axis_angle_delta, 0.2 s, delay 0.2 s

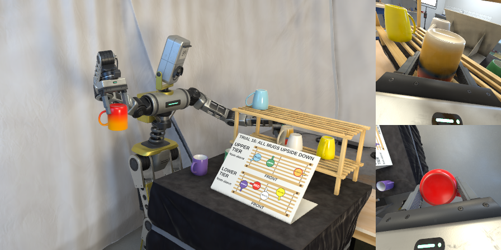R 400 -588 408, 34 0 -94, -2 -100 0, 76. L 646 363 145, 70 -70 -14, -71 -70 0, 80. Base. Camera 1590 -1434 784, -66 70 -29, 72 69 3

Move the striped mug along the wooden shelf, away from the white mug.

right position: 0.0 0.0 0.1; gripper: 6.6
left position: -1.2 1.0 0.8; rotation: -0.68 0.34 0.65 0.1; gripper: 5.5
